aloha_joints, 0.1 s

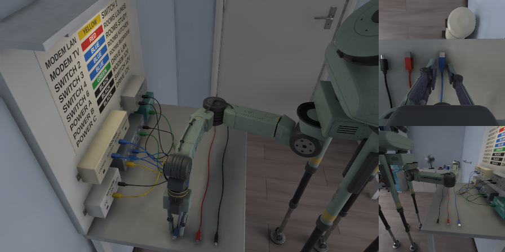R joints 23 88 -82 106 92 -84 -5, 647 307 24, 0 26 -97, 100 -2 0, 24. Torso joints 599. Base. Camera 530 758 894, 12 -74 -67, -99 -16 0
[0.394, 1.528, -1.424, 1.856, 1.597, -1.465, -0.094, 0.20, 0.599, 0.000, 0.000, 0.000]

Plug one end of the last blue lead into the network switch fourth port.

[0.394, 1.525, -1.428, 1.859, 1.593, -1.463, -0.091, 0.20, 0.599, 0.000, 0.000, 0.000]
